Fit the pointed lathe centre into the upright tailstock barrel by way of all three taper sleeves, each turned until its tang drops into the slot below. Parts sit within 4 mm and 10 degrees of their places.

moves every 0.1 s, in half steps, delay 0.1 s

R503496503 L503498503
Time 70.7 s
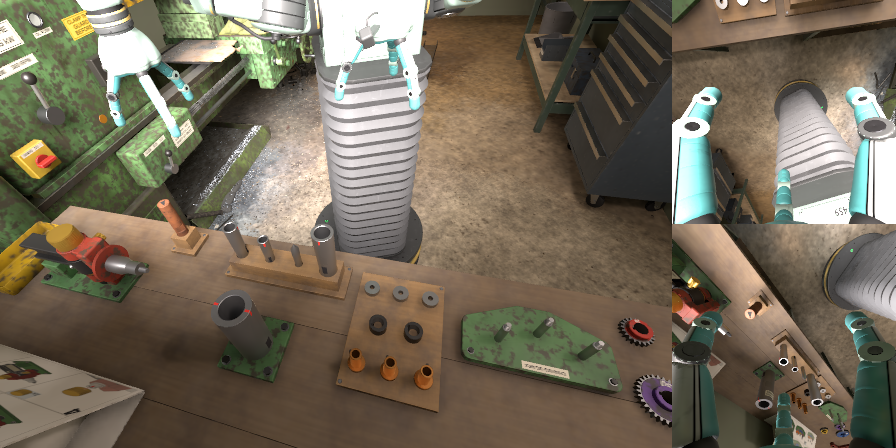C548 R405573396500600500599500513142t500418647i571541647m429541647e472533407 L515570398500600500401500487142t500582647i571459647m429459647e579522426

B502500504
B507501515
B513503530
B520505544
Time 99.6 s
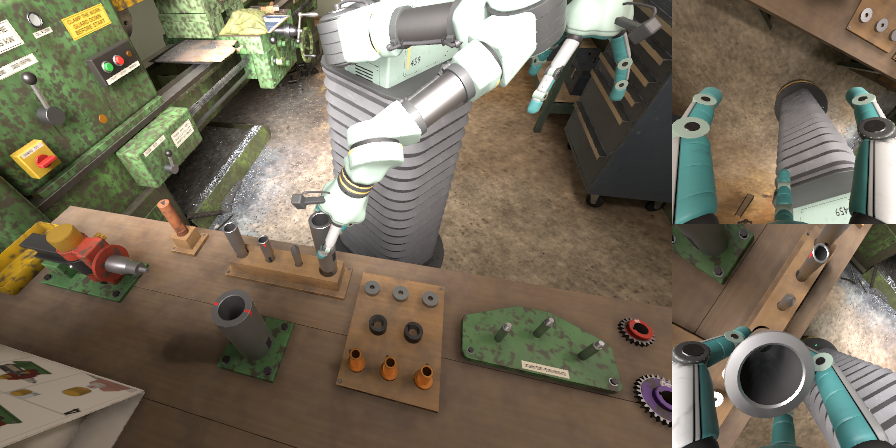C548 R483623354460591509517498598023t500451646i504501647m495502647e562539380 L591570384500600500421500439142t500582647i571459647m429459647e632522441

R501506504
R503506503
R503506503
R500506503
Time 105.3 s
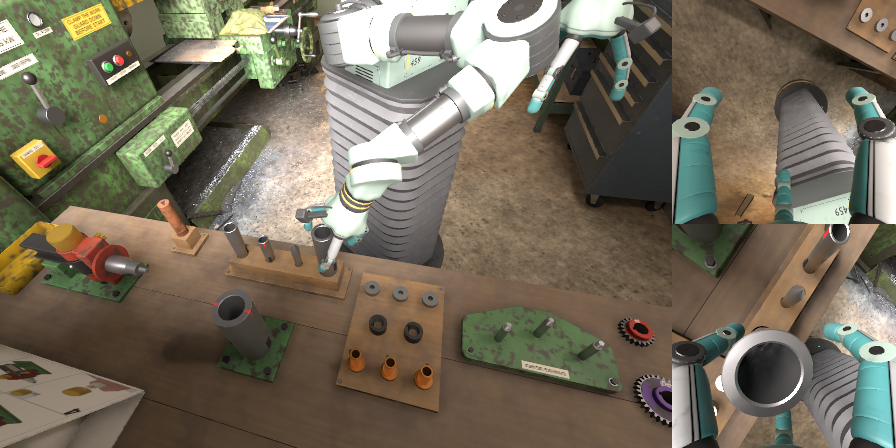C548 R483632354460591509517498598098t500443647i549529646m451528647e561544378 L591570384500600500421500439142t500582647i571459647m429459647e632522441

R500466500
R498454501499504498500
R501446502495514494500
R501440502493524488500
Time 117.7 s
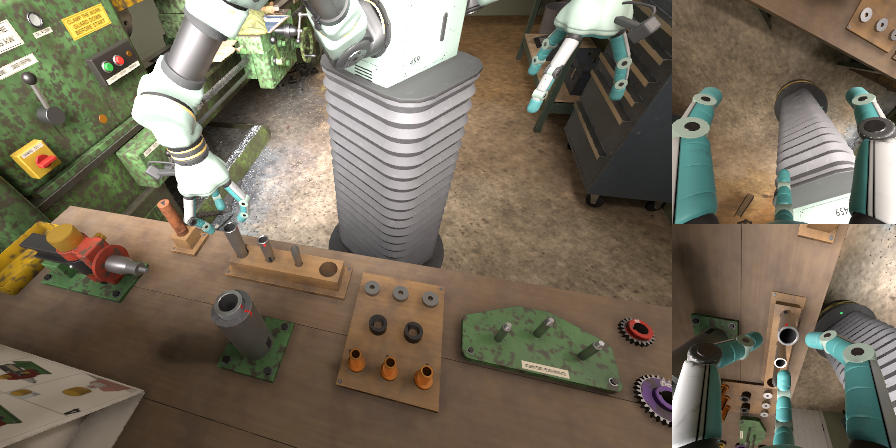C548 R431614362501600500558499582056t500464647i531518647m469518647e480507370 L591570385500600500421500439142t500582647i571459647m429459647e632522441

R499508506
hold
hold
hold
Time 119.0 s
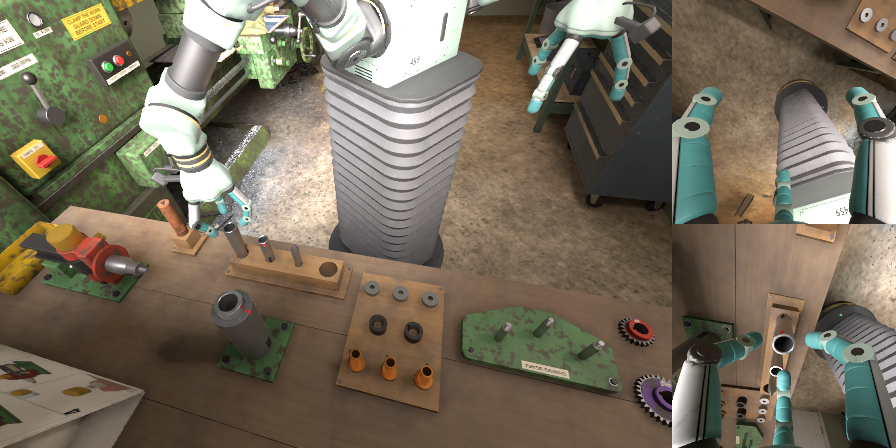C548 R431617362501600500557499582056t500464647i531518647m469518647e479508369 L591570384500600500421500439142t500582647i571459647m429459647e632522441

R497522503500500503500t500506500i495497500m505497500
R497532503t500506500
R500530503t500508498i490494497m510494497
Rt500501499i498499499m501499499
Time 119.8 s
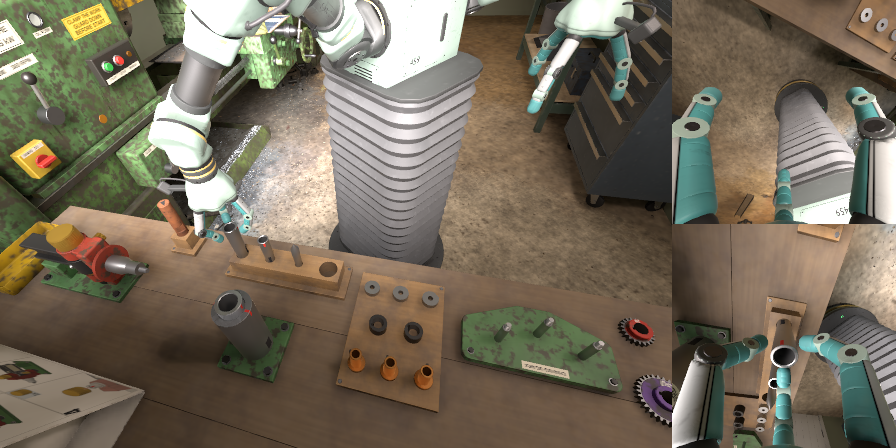C548 R431623362500600500557500582043t500470646i525515646m474514646e477511368 L591570384500600500421500439142t500582647i571459647m429459647e632522441

hold
Rt500505500i496498500m504498500
hold
Rt500505500m504498500
Rt500505500i496498500m504498500
Rt500505500i496498500m504498500
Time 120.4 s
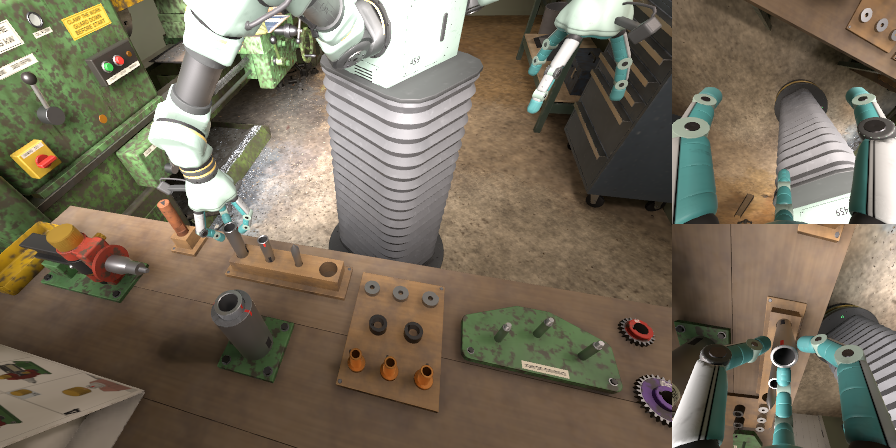C548 R431623362500600500557500582034t500475646i522513646m478513646e477511368 L591570384500600500421500439142t500582647i571459647m429459647e632522441

Rt500505500i496498500m504498500
Rt500500499i496497500m504498500
Rt500508496i490494495m510494495
Rt500517492i480488488m521488488
Rt500524488i472484481m528484481
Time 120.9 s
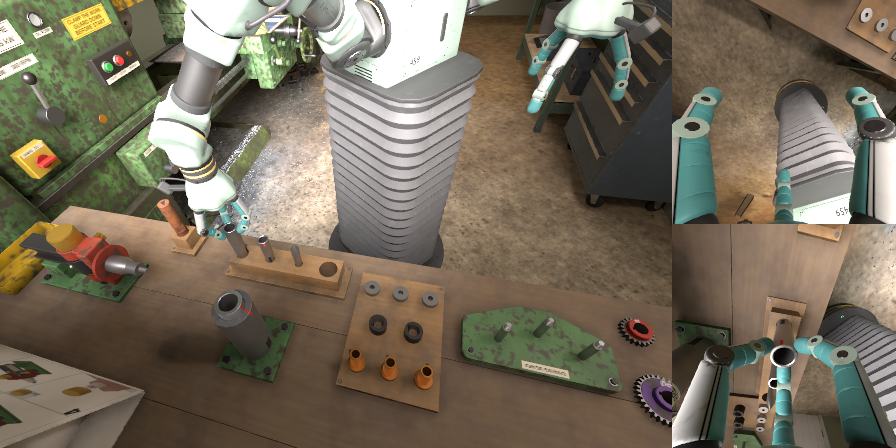C548 R431623362500600500557500582027t500479646i518511646m481511646e477511368 L591570384500600500421500439142t500582647i571459647m429459647e632522441

R500486503
R500470503i474484482
R500442503500504500500
R501416504500508500500
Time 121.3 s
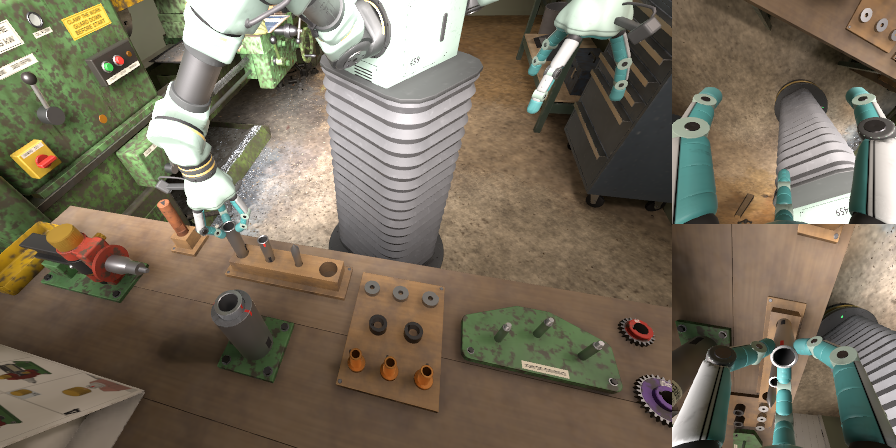C548 R430620362500600500558500582025t500480646i518511646m482511646e478509368 L591570384500600500421500439142t500582647i571459647m429459647e632522441

R501390502500512500500
R505372496500514500500
R507362484499516498500
R510362471500516500500
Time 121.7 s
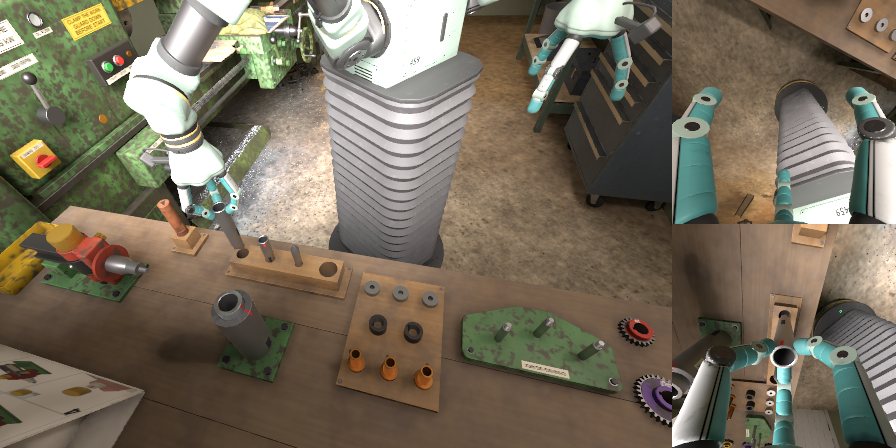C548 R431604361500600500562500578025t500480646i518511646m482511646e485504371 L591570384500600500421500439142t500582647i571459647m429459647e632522441

R514370452500516500500
R519382432500516500500
R526400413500516500500
R532422395500516500500
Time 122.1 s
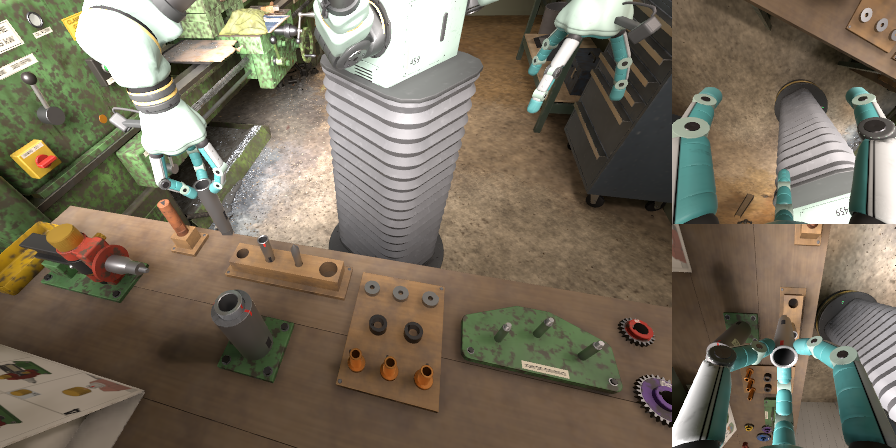C548 R433584352500600500569500572025t500480646i518511646m482511646e494499374 L591570384500600500421500439142t500582647i571459647m429459647e632522441

R536444381500516500500
R538464374499516498500
R538480374499516498500m526483482
R536488381497516500500
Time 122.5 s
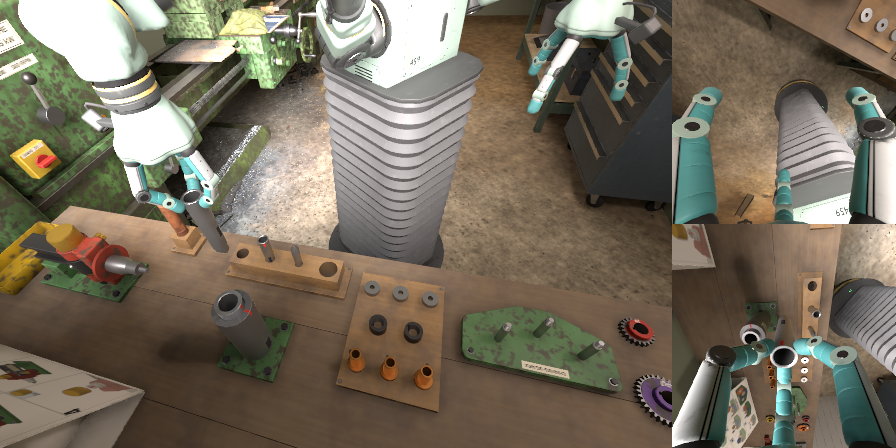C548 R439575333500600501576500565025t500480646i518511646m482511646e498504370 L591570384500600500421500439142t500582647i571459647m429459647e632522441

R532494398497516500500
R526494416497512500500
R519494442497510500500
R513494466
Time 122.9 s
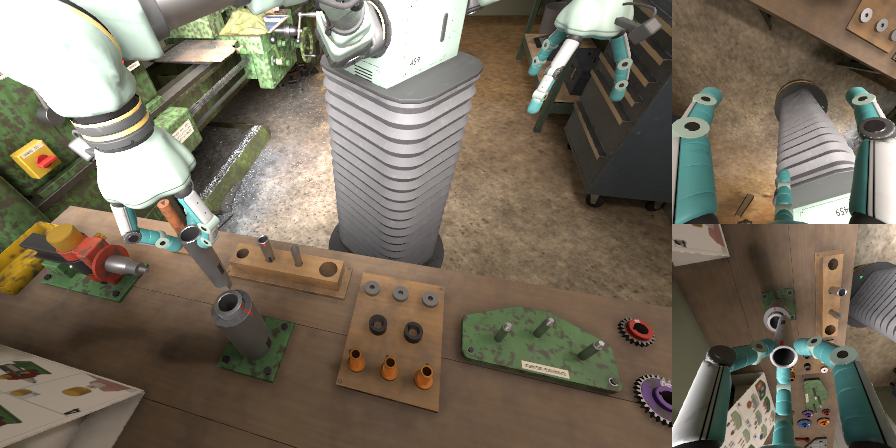C548 R444575315500600500581500559025t500480646i517511646m482510646e496513364 L591570384500600500421500439142t500582647i571459647m429459647e632522441

R507494486
R503494497
hold
hold
R500500500
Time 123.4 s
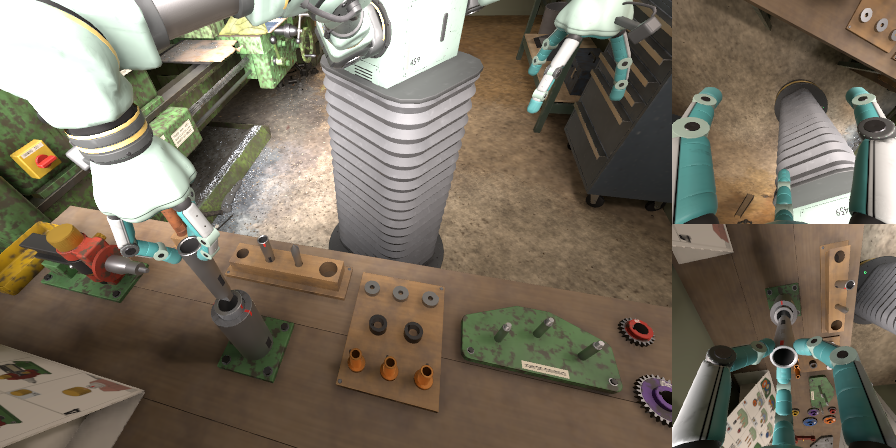C548 R445575312500600500582501557025t500480646i517511646m482510646e495515362 L591570384500600500421500439142t500582647i571459647m429459647e632522441

R500508497
R502518496498498501500
R502530499e502518490
R503542503e508524488
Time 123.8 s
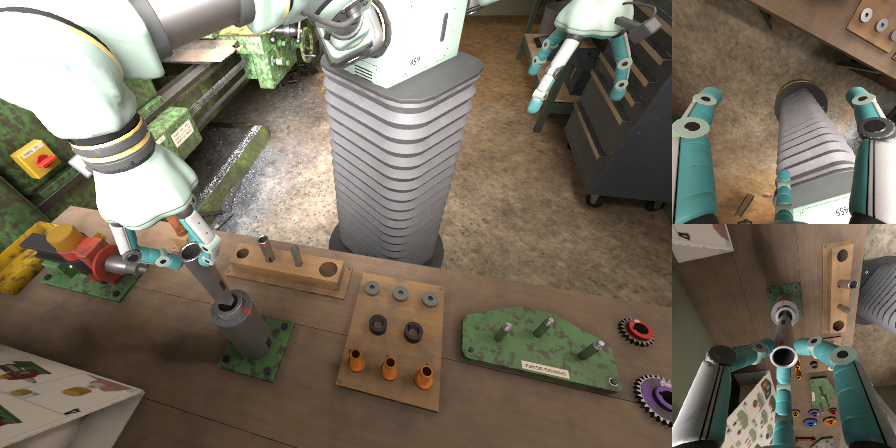C548 R445577311499600499582501558025t500480646i517511646m482510646e495517362 L591570384500600500421500439142t500582647i571459647m429459647e632522441

R501554504e507530486
R501562504e509536482
R501564504e507538481
R501564504i475483483e506538482
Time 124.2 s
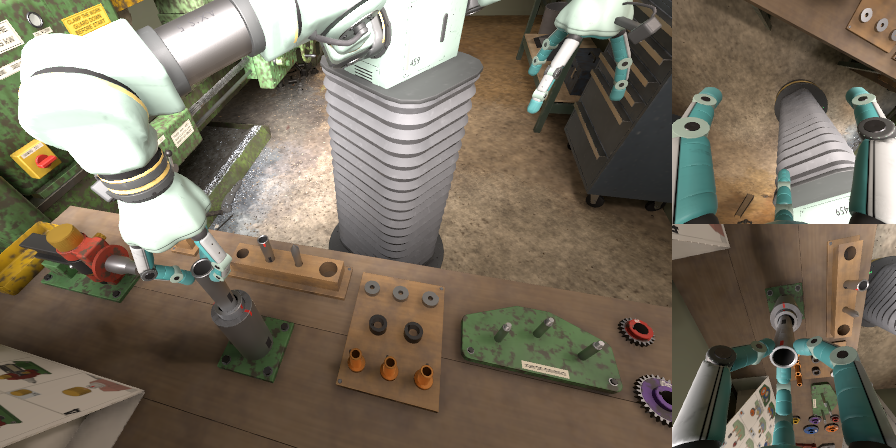C548 R445588310499600499581501558025t500480646i517511645m482510646e497521359 L591570384500600500421500439142t500582647i571459647m429459647e632522441

R501566504e506540482
R501566504e504542483
R501564504e503540485
R501554504
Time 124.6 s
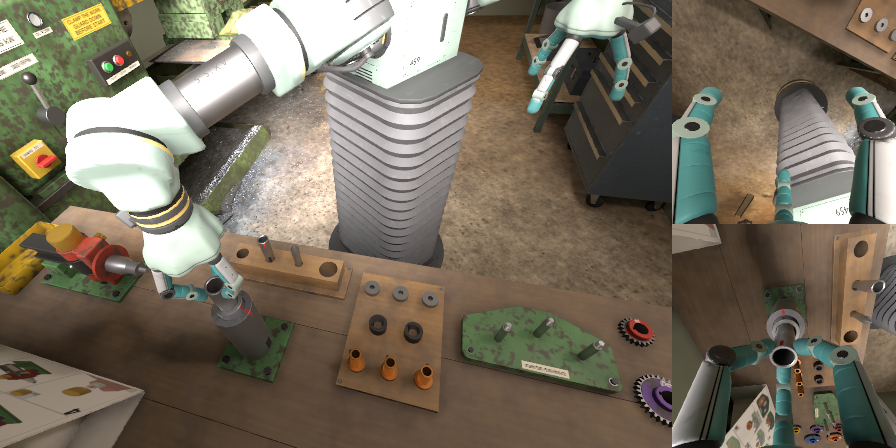C548 R445599311499600499581501558025t500480646i518510645m482510646e498526357 L591570384500600500421500439142t500582647i571459647m429459647e632522441

R503544503
R503534500
R503526500
R503518500
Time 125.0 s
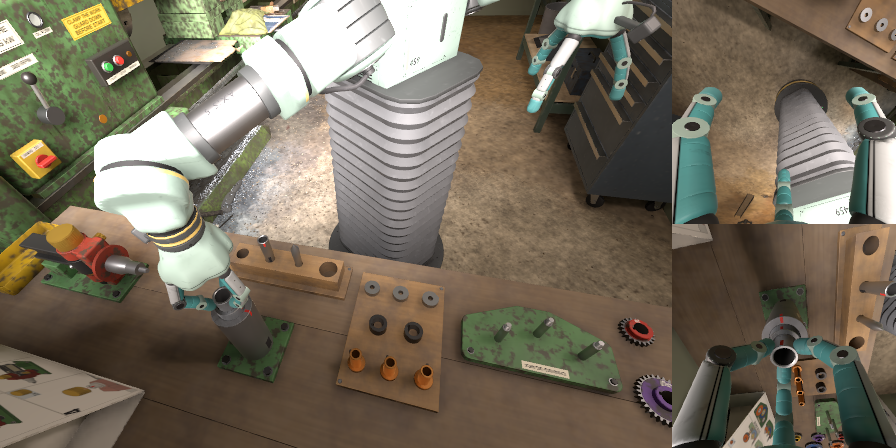C548 R445607311499600499582501558025t500480646i518510646m482511646e498530356 L591570385500600500421500439142t500582647i571459647m429459647e632522441

R504508499
R504504499
hold
hold
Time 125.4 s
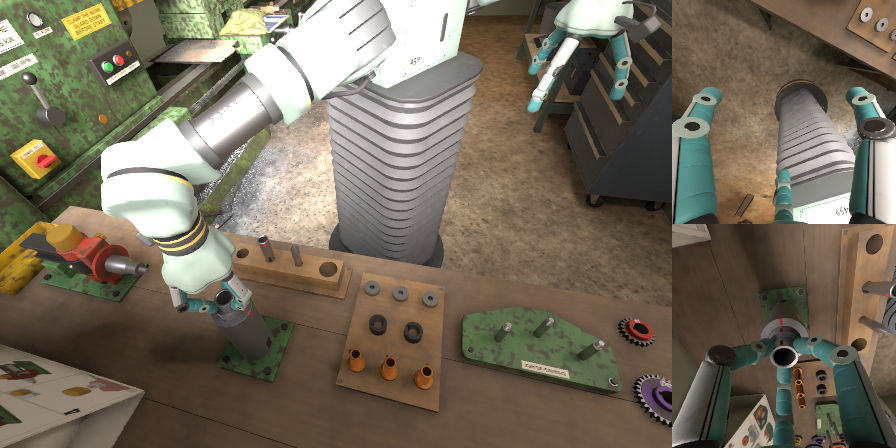C548 R445608311499600499582502558025t500480646i518510646m483510645e498532355 L591570385500600500421500439142t500582647i571459647m429459647e632522441

Rt500517492i479488488m519487488
R502502499t500506498i492496497m507495497
R502500499t500499500i501500500m499500500
R503498500t500498500i501501500m498501500
R503490500t500497500i502501500m497501500
R503478503500502500500t500496500i502501500m496502500
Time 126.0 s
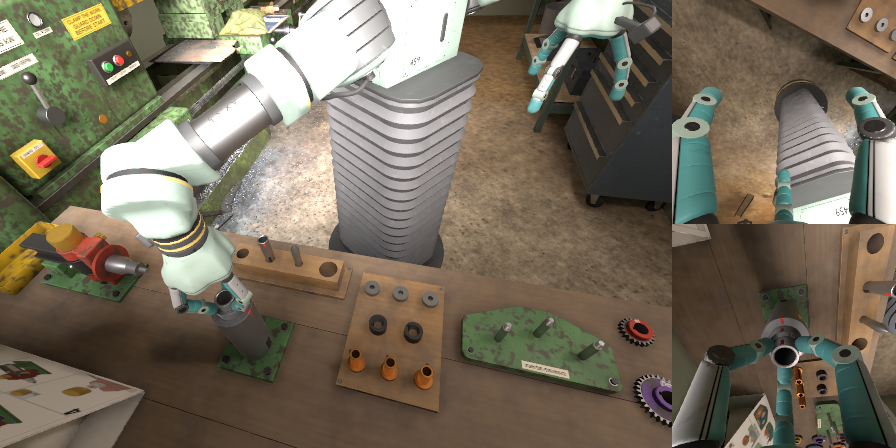C548 R445609311499600499581501558030t500478646i522512646m481511646e498532355 L591570384500600500421500439142t500582647i571459647m429459647e632522441

R502456509500512500500t500493500i504503500m494503501
R502440522500522500500i504503500
R504448551500530500500i503503500m496502501
R505472581500534500500i501501500
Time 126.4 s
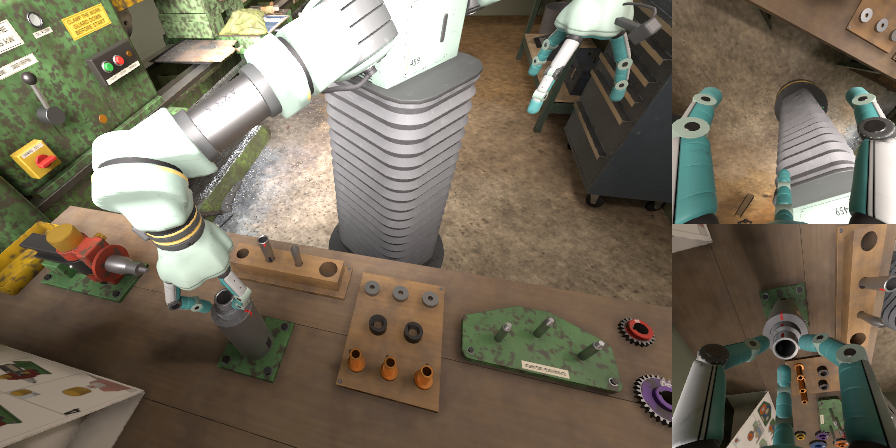C548 R445602312499600499585501552042t500471646i526514646m476514646e500528357 L591570384500600500421500439142t500582647i571459647m429459647e632522441

R508498603500536500500m498501500
R507516611502536499500
R508526613502536499500
R508532613502534499500
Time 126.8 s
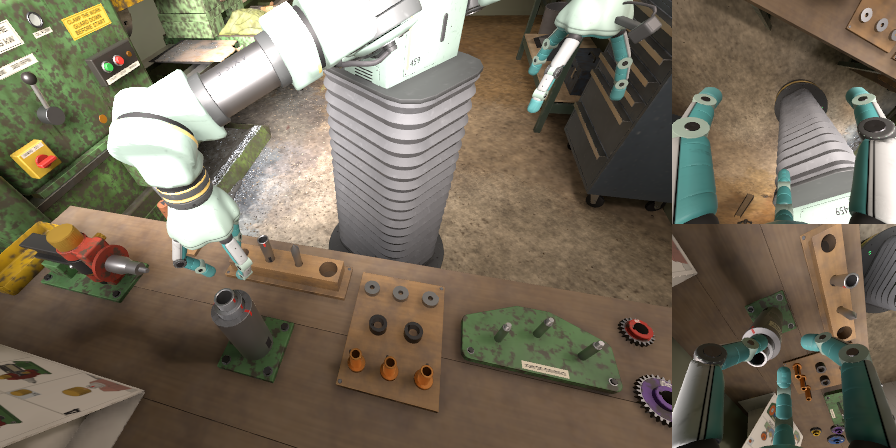C548 R446602325499600499593501536044t500470646i527515647m474515646e506524358 L591570385500600500421500439142t500582647i571459647m429459647e632522441

R507536611502534499500
R507542609502534499500
R508552603500536500500e510520494
R507562593500534500500
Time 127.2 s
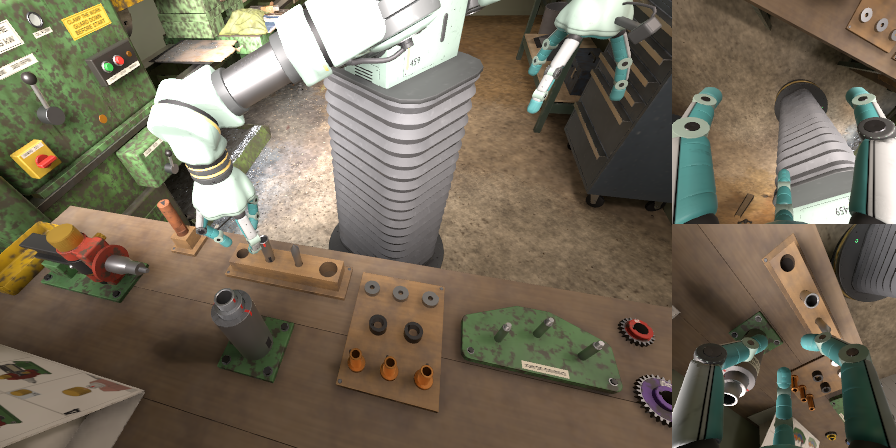C548 R447608343500600500599500517045t500470646i527515646m474515646e511524359 L591570384500600500421500439142t500582647i571459647m429459647e632522441

R505564569500530500500
R503560547502524499500
R501544526502516499500
R500526513
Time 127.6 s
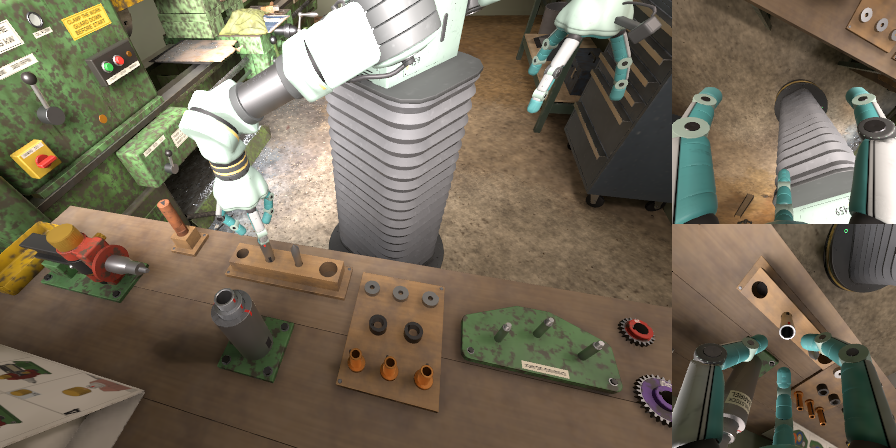C548 R448619356500600500600500498045t500470646i527515646m474515646e511531356 L591570384500600500421500439142t500582647i571459647m429459647e632522441

hold
hold
hold
hold
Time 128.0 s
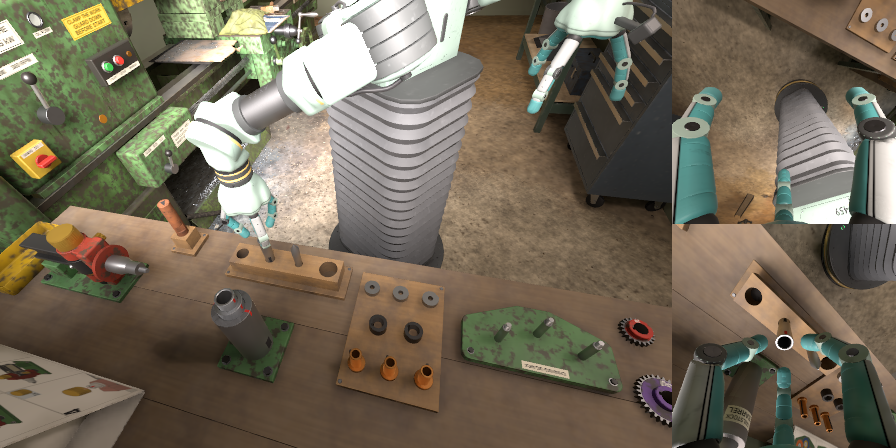C548 R448622357500600500600500496045t500470646i527515646m474515646e511532356 L591570384500600500421500439142t500582647i571459647m429459647e632522441

hold
R499514506t500503500i497498500m503498500
R501530510i496498499m504498499
R501538510t500510497i486492495m513492495
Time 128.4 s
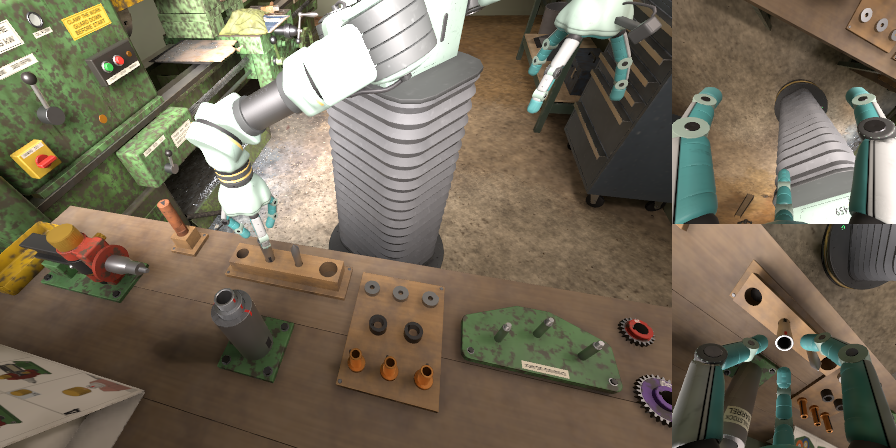C548 R448624357500600500600500496040t500472646i525514646m476514646e510534355 L591570384500600500421500439142t500582647i571459647m429459647e632522441

R501532507498500501500t500502500i497498499m503498499
R501520504t500509497i488493496m512493496
Rt500496502i504502503m496503503
Rt500497502i505503503
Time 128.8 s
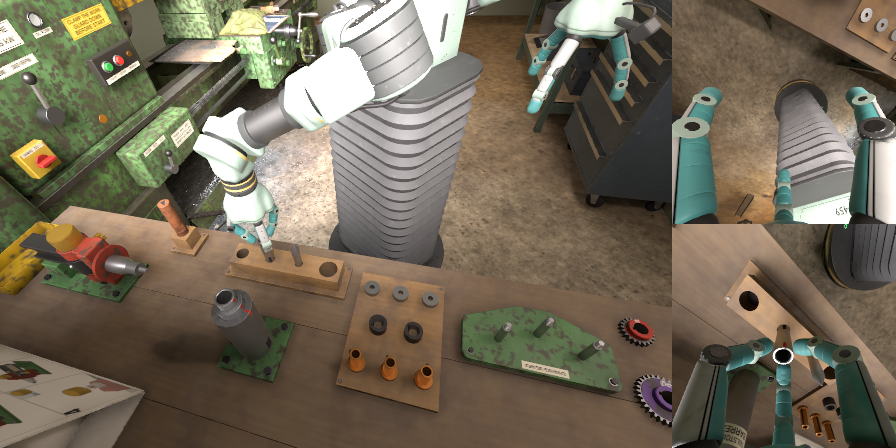C548 R448629357500600500600500496023t500479644i516509644m484509644e510537354 L591570384500600500421500439142t500582647i571459647m429459647e632522441

Rt500495502i507505503m493504503
Ri504502501
Ri501501500m498501500
Rt500505500i495497500m504497500
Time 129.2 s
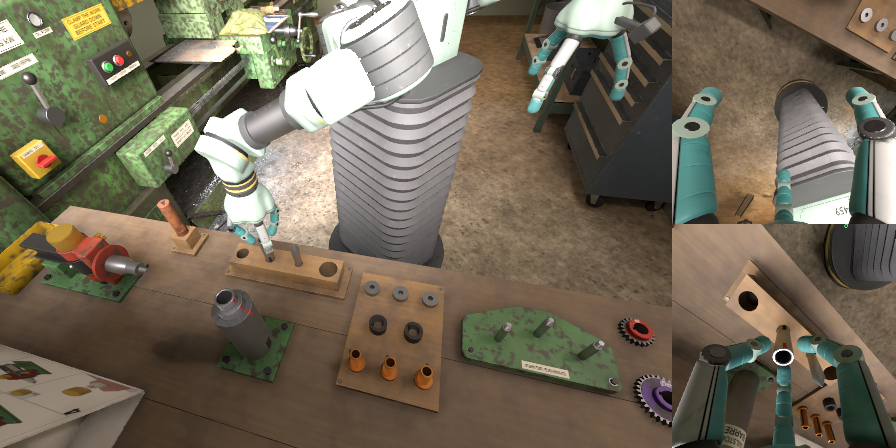C548 R448629358500600500600500496036t500474647i522513647m478513647e510537354 L591570384500600500421500439142t500582647i571459647m429459647e632522441

Ri495497500
Rt500505500
Rt500505500i495497500m505498500
Rt500505500i495497500m505498500
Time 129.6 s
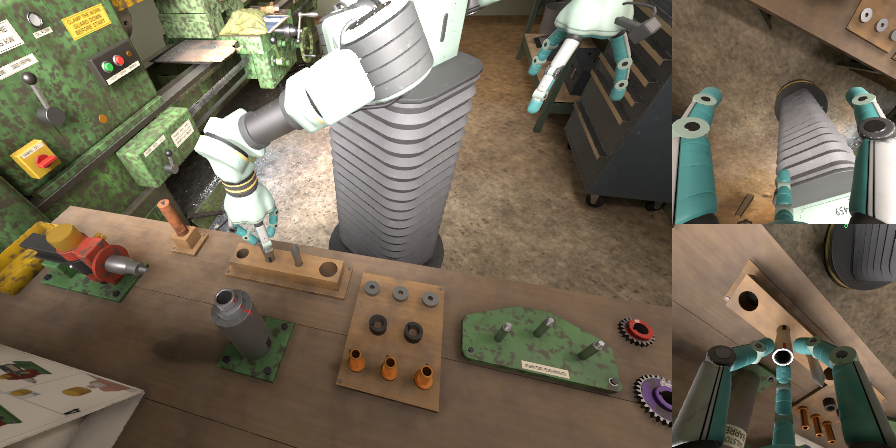C548 R448629357500600500600500496026t500479647i518510647m481510647e510537354 L591570384500600500421500439142t500582647i571459647m429459647e632522441

Rt500505500i495497500m505498500
Rt500501499i498499499m502499499
Rt500507497i491495495m510494495
Rt500513493i483490489m517489489
Rt500518491i478487486m522487486
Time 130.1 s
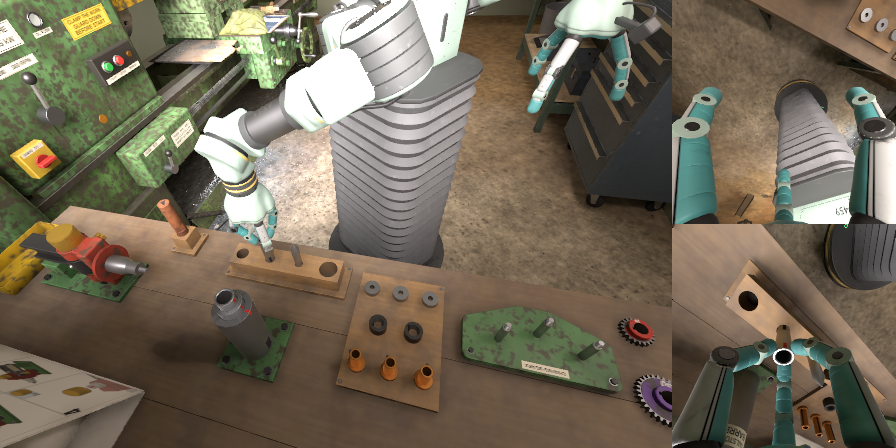C548 R448629357500600500600500496020t500482647i515508646m484509647e510537354 L591570384500600500421500439142t500582647i571459647m429459647e632522441

R500488503
R500470503i479489487
R500444503500492500500
R503418503500480500500
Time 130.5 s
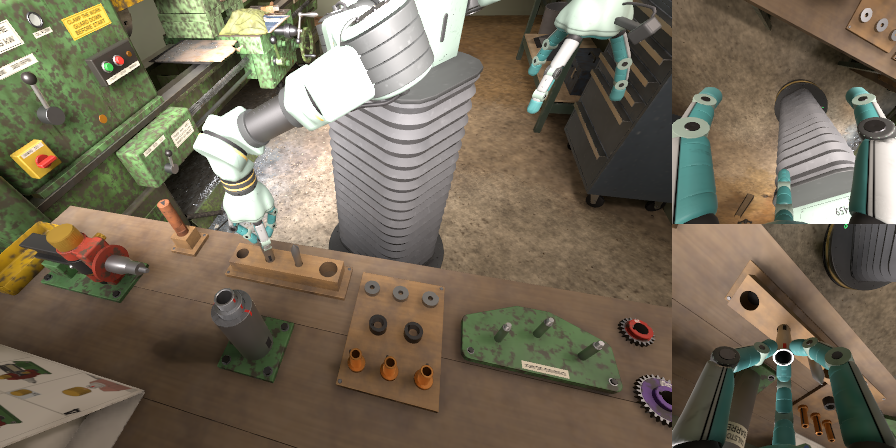C548 R448627357500600500600500496019t500483646i514508646m484509646e510536354 L591570384500600500421500439142t500582647i571459647m429459647e632522441

R501392502500466500500
R502374499500458500500
R498364491500456500500
R497360481500456500500e506402555
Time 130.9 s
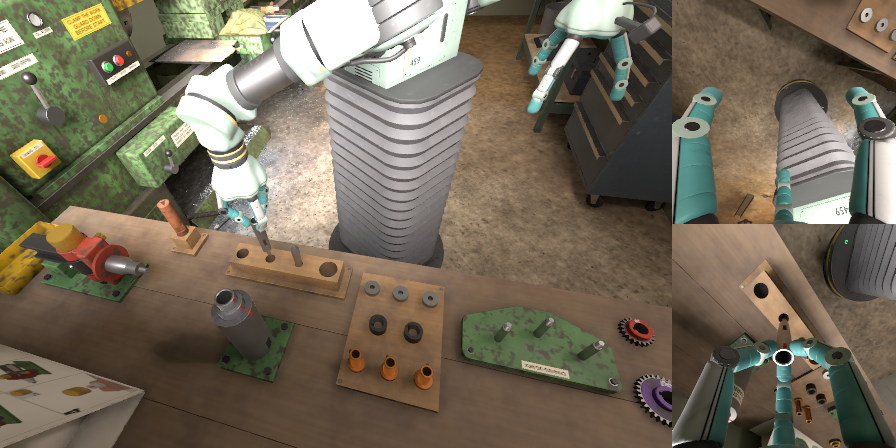C548 R448610357500600500599500514018t500483646i514508646m484509646e512524359 L591570384500600500421500439142t500582647i571459647m429459647e632522441

R496364467500456500500e502412553
R496370451501454502500e496426548
R495384431501454502500
R492402410500456500500
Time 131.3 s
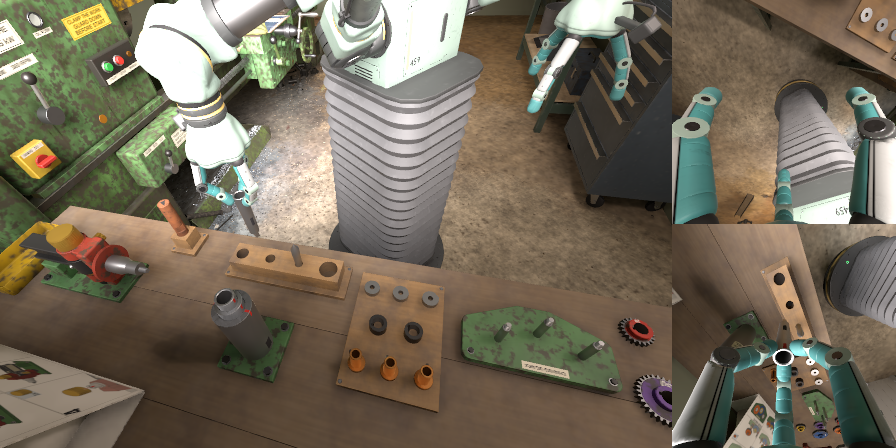C548 R448589351500600500592500539018t500483646i514508646m484509646e512508368 L591570385500600500421500439142t500582647i571459647m429459647e632522441

R493426391500456500500
R491452377500456500500
R491472374500456500500
R493486376499454498500
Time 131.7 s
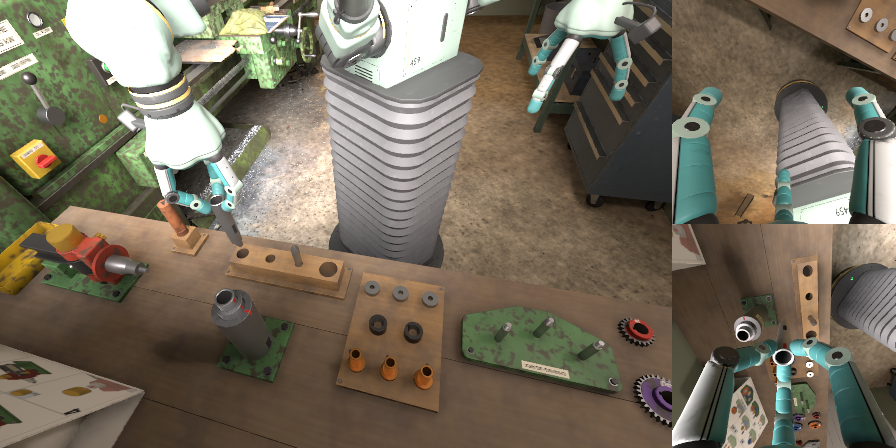C548 R446577333500600501579500561018t500483646i514508646m484509646e506505370 L591570384500600500421500439142t500582647i571459647m429459647e632522441

R493492391497458500500
R494494411497464500500
R496494439497476500500
R499494464497486500500
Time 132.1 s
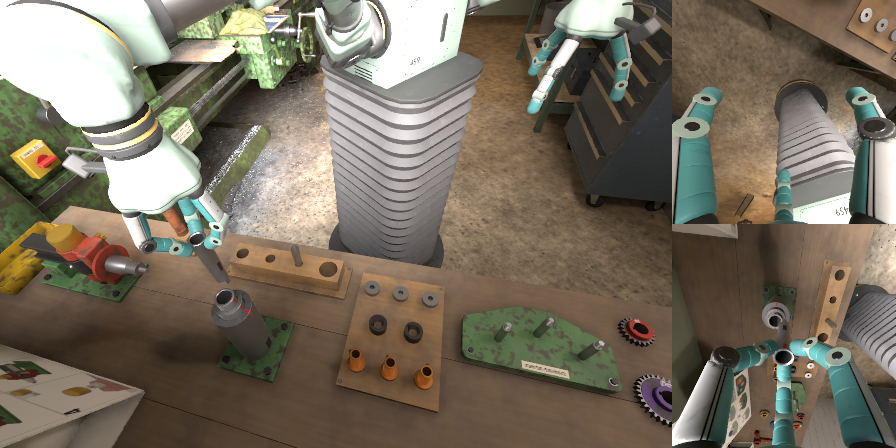C548 R445577314500600501563500577018t500483646i514508646m484509646e496511365 L591570384500600500421500439142t500582647i571459647m429459647e632522441

R500496484
R502496496
hold
hold
hold
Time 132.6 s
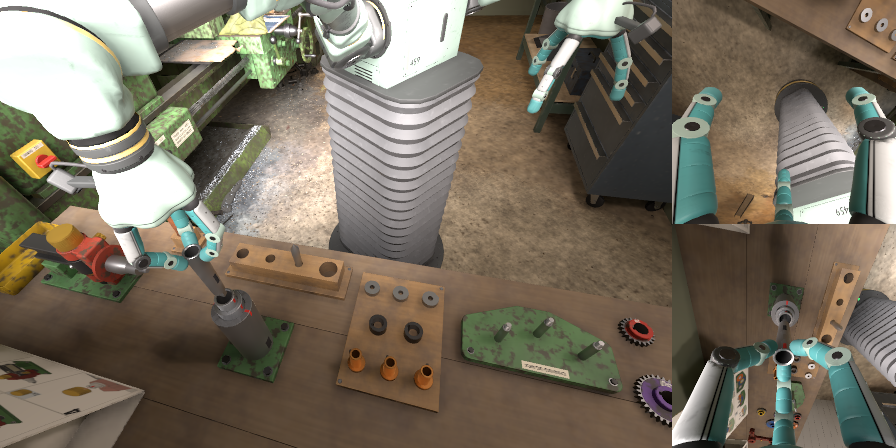C548 R445576311500600500560500580018t500483646i514508646m484509646e492513364 L591570384500600500421500439142t500582647i571459647m429459647e632522441

R499502506
R498508507
R499520508498502501500
R501530507
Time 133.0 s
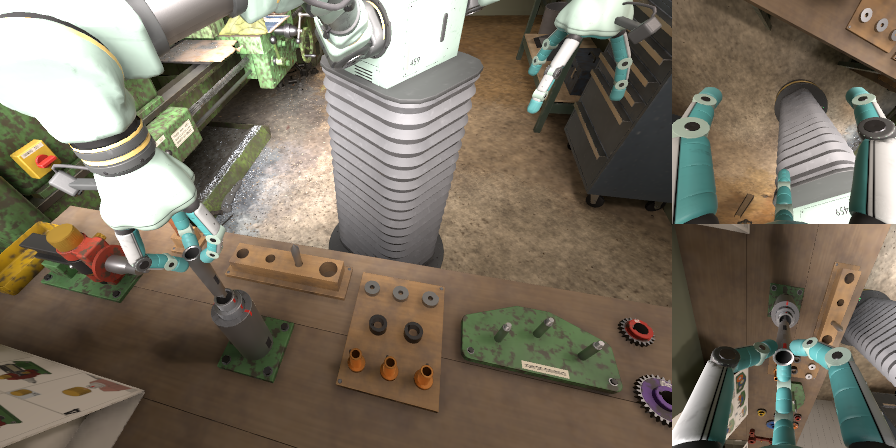C548 R445578311500600500560500580018t500483646i514508646m484509646e492513364 L591570384500600500421500439142t500582647i571459647m429459647e632522441

R499544506
R501554504500502500500
R500562503
R499564506
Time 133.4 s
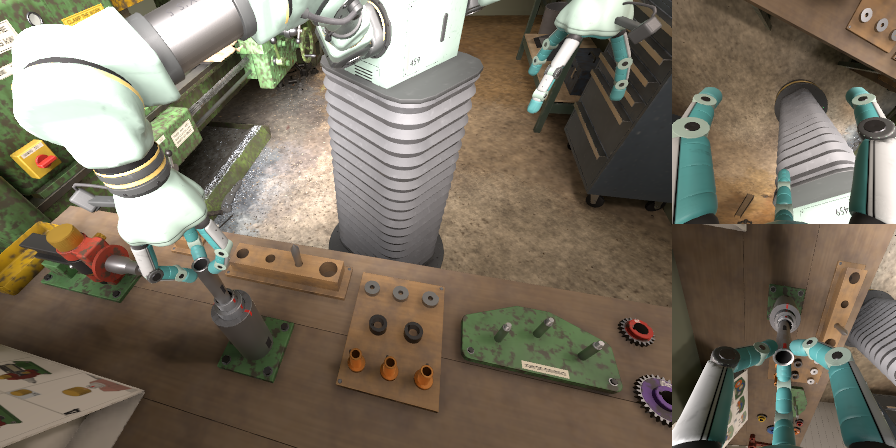C548 R445586311499600500561501579018t500483646i514508646m484509646e494516362 L591570384500600500421500439142t500582647i571459647m429459647e632522441

R499564506
R501562504
R501554504e498530486
R501544504
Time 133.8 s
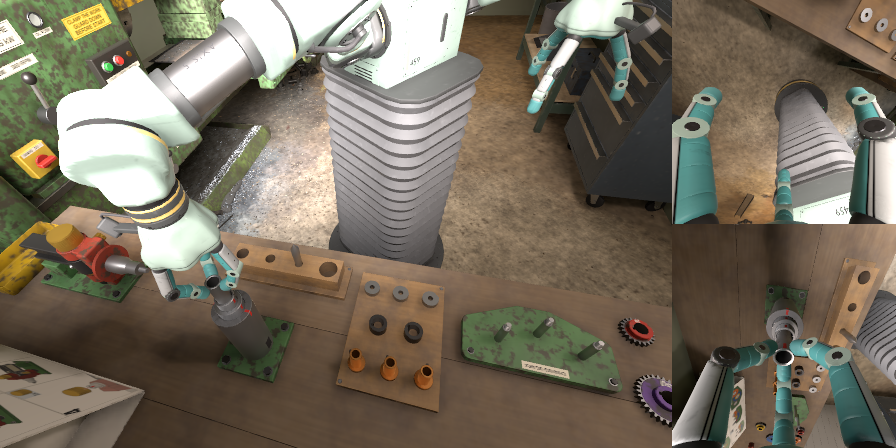C548 R445598311499600500562500579018t500483646i514508646m484509646e495522359 L591570384500600500421500439142t500582647i571459647m429459647e632522441

R501534504
R501524504
R503516503
R501510502
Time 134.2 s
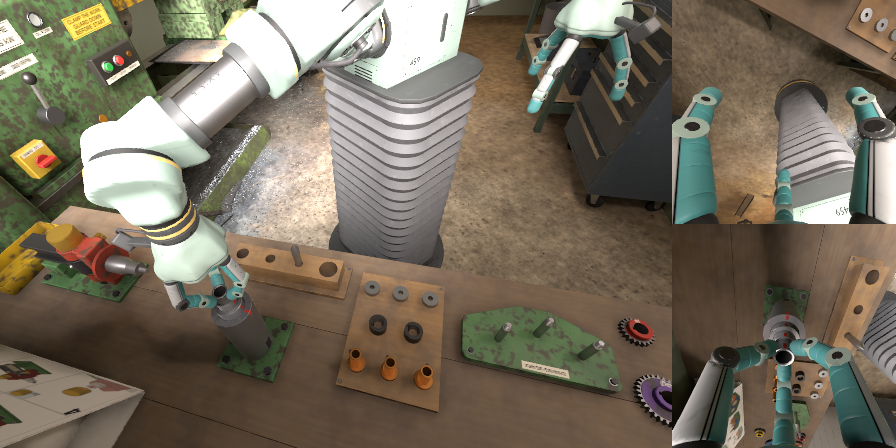C548 R444604311499600500561501579018t500483646i514508646m485509646e495525358 L591570384500600500421500439142t500582647i571459647m429459647e632522441

Ri479490488m520486487
hold
hold
Rt500513494i484492492m516490491
